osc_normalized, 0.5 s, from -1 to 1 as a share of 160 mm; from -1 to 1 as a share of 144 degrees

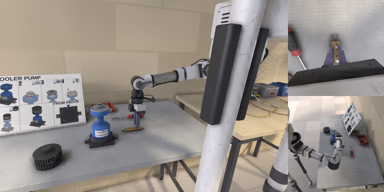R 626 153 40, -1 0 -100, -100 -5 1, 14. Base. Camera -93 407 441, 88 -36 -31, -36 -93 4

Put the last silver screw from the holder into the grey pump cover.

[-0.004, 0.003, -0.077, 0.000, 0.000, 0.000, 0.74, 0.000, 0.000, 0.000]
